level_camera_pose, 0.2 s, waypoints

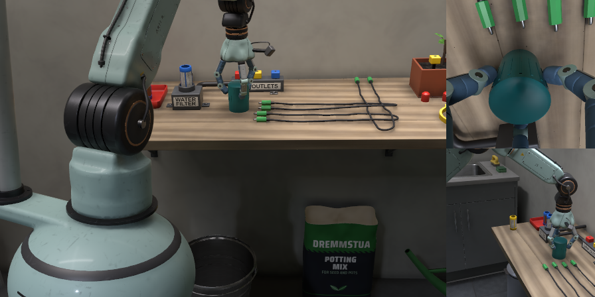R 20 523 1386, 0 100 0, -72 0 -70, 55, tips 0 -36 147, 30 17 147, -31 18 147. Camera 582, -2 45 89, 100 4 0
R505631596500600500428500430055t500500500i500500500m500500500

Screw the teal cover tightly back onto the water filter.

R505633596500600500428500430040t500506499i494497499m506496499
